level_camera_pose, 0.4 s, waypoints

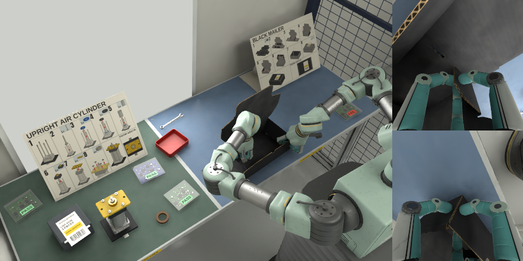R 426 1284 1071, -13 94 32, -49 22 -85, 18, tips 0 -20 131, 12 6 128, -15 8 129. L 199 1287 1002, -6 99 9, -87 -1 -50, 1, tips 0 10 132, 4 -5 132, -6 -5 132. Base. Camera 1318, 1 75 67, 100 -2 0
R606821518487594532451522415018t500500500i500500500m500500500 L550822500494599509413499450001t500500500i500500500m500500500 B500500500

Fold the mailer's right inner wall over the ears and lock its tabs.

R607823518488594532451522416003t500517486i494494497m510489493 L550822501494599509413499450012t500505500i506497500m493497500
